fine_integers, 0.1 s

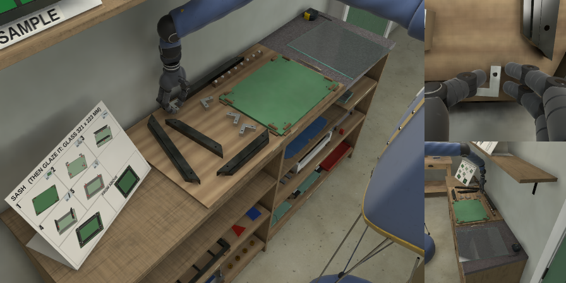R 946 -121 46, 0 0 -100, 25 97 0, 25, tips 0 -24 177, 15 23 178, -15 23 178. Base. Camera 162 823 1124, 37 -58 -73, -84 -54 0
94618,-12147,4618,3993,31158,29,2496,0,-2448,17664,1517,2299,17814,-1517,2298,17814,0,0,0

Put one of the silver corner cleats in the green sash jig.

94605,-12133,4310,3989,31134,36,2532,0,-2410,17675,1517,2271,17825,-1517,2271,17825,-3,11,1
